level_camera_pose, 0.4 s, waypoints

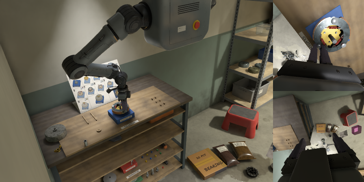R 339 519 1756, 0 100 0, 84 0 55, 94. L -131 784 1148, 0 100 0, 13 0 99, 14. Base. Camera 899, -3 50 86, 100 7 0
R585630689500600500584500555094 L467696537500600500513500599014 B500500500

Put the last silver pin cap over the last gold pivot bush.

L467694537500600500513500599000
